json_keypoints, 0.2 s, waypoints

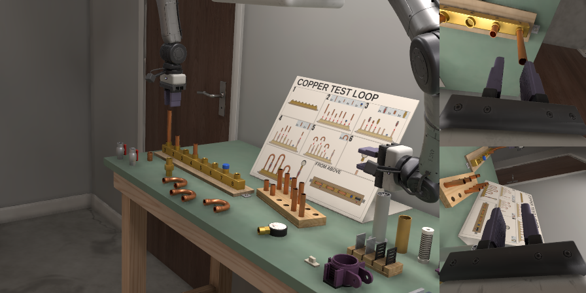R 104 -245 233, 0 100 0, 0 0 100, 27. L 104 641 205, 1 0 -100, 0 100 0, 27. Base. Camera -902 -1077 586, 56 79 -26, 82 -57 5
{"right": {"points": [104.4, -364.7, 233.9, 104.2, -244.8, 210.0, 104.3, -244.6, 256.5]}, "left": {"points": [102.9, 641.2, 324.6, 104.0, 664.7, 204.6, 103.9, 617.6, 204.6]}, "base": [0.0, 0.0, 0.000]}

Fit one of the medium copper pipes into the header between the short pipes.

{"right": {"points": [104.5, -364.9, 234.0, 104.2, -245.0, 210.1, 104.4, -244.8, 256.6]}, "left": {"points": [103.0, 612.5, 329.6, 104.4, 637.5, 209.6, 103.8, 587.5, 209.6]}, "base": [0.0, -0.1, 0.000]}
